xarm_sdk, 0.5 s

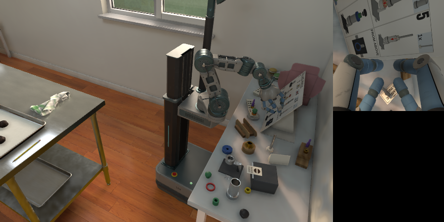R 466 9 215, 51 21 -83, 62 -77 19, 34, tips 0 -26 157, 26 0 157, 0 26 158, -26 0 157. Base. Camera 542 -1236 1017, -43 67 -61, 84 55 0
arm.set_servo_cartesian([465.5, 9.1, 214.8, 167.4, -31.3, 45.5])
arm.set_gripper_position(179)
arm.move_thumb(0.0, -26.4, 157.0)
arm.move_index(25.9, 0.0, 157.0)
arm.move_middle(0.0, 26.5, 157.6)
arm.move_ring(-26.3, 0.0, 157.2)
base.move(0.0, 0.0, 0.0)

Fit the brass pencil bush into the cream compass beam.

arm.set_servo_cartesian([557.3, -61.9, 178.0, 161.7, -30.2, 50.6])
arm.set_gripper_position(178)
arm.move_thumb(0.0, -26.6, 157.1)
arm.move_index(26.2, 0.0, 157.2)
arm.move_middle(0.0, 26.9, 157.4)
arm.move_ring(-26.4, 0.0, 157.1)
